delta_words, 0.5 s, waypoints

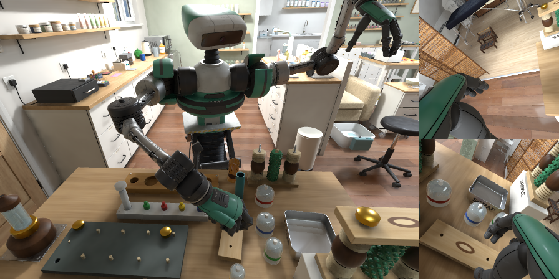R 35 451 343, 3 99 15, 98 0 -20, 50, tips 15 14 124, 24 79 126, 7 80 126, -10 40 66, -21 39 59. L 496 98 698, 0 100 0, -45 0 89, 96, tips 15 12 123, 21 -106 124, 4 -106 125, -13 -107 122, -28 -104 102. Base. Camera 530, -1 51 86, 100 2 0

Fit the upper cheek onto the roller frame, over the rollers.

R right 9 down 26 near 5 tipnear 7 tipleft 1 open 20t500490500i500510500m500510500r500500500l500500500 B500500500
